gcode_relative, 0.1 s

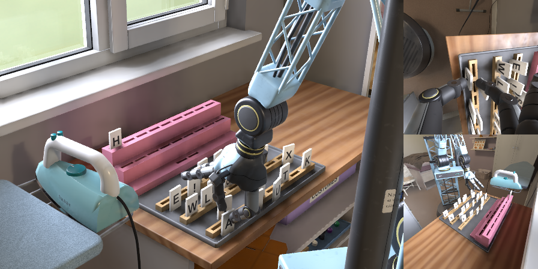R 483 240 75, 23 14 -96, 83 49 27, 18, tips 0 -20 176, 30 127 155, 0 21 179, -30 127 155. Camera -621 545 823, 88 -19 -44, -20 -98 2

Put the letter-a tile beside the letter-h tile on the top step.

G91 G1 X-0.3 Y-0.1 Z-1.9 A0.0 B0.0 C0.0 S17.2
